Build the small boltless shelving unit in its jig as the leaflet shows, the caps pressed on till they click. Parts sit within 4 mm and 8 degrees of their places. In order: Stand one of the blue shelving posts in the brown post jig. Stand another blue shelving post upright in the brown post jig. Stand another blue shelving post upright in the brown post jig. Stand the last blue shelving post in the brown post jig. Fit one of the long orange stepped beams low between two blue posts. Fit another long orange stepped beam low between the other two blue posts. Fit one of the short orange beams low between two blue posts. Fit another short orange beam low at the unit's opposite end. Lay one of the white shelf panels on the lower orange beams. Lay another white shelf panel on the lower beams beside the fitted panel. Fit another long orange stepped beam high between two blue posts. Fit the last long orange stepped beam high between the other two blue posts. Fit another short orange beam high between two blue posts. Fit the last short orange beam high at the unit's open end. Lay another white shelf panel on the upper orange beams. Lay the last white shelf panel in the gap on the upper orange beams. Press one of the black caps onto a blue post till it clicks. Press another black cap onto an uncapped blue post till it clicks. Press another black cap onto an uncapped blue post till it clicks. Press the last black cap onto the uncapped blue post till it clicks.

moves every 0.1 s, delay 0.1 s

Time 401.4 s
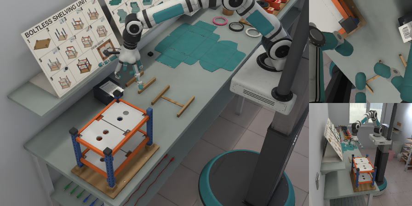C544 R476762575478597494554517583043t500470633i610464631m517524633r483524633l387463629e590671592

R532463533508501506500
R531463533509501506500
R532463532509501506500l498499498
R531465531508501506500
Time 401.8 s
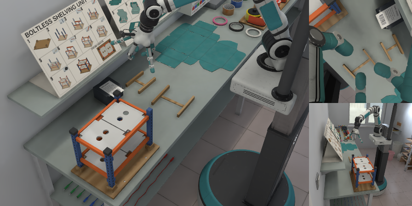C544 R487748588470595504553513584043t500470633i611464631m517524633r483524633l389464631e604662594

R525471526506501505500
R518479519505501503500
R510489510503501501500
R504496503
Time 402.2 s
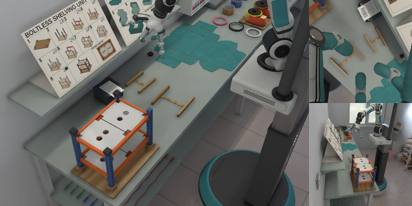C544 R497735600462592514554509584043t500470633i611464631m517524633r483524633l387463629e620655597

hold
hold
hold
R502500500
R502503500e500505500
